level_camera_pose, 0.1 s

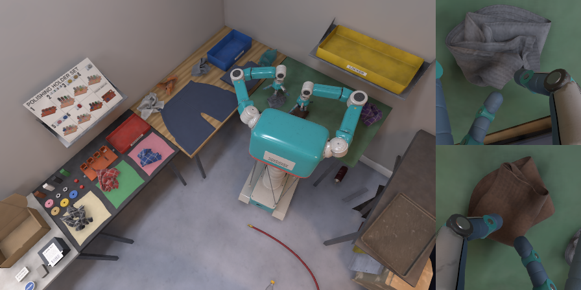R 475 1451 1006, 1 100 0, -43 0 90, 20, tips 0 -17 123, 95 0 110, 0 17 123, -95 0 110. L 319 1443 1150, -1 100 0, -35 0 -94, 21, tips 0 17 123, 90 0 114, 0 -17 123, -94 0 110. Base. Camera 2350, -7 89 45, 100 8 0
R619863501501600500457500590020t500500500i500500500m500500500r500500500 L580861538499600500465500406021t500500500i500500500m500500500r500500500 B500500500

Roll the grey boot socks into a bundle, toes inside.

R619863501501600500457500590021i501500499m500500501r498500498 L581861537499600500451500413021t500501500i504500497r498500498
